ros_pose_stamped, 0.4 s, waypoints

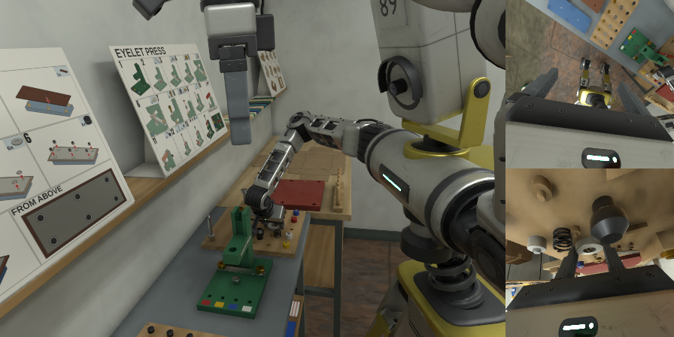R 304 -431 855, -25 -56 -79, 92 -40 0, 46. L 376 147 1347, 0 0 -100, 0 -100 0, 110. Base. Camera 369 530 1429, -1 -94 -35, -100 4 -8
right_pose: {position: {x: 0.3040, y: -0.4305, z: 0.8547}, orientation: {x: 0.791, y: 0.517, z: -0.274, w: 0.177}}
right_gripper: {position: 0.0460}
left_pose: {position: {x: 0.3761, y: 0.1472, z: 1.3472}, orientation: {x: 1.000, y: 0.000, z: 0.001, w: 0.000}}
left_gripper: {position: 0.1100}
base: {forward: 0.0000, left: 0.0000, turn_left: 0.000}

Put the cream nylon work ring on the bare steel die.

right_pose: {position: {x: 0.2993, y: -0.4074, z: 0.8822}, orientation: {x: 0.792, y: 0.527, z: -0.256, w: 0.171}}
right_gripper: {position: 0.0360}
base: {forward: 0.0001, left: -0.0001, turn_left: 0.000}
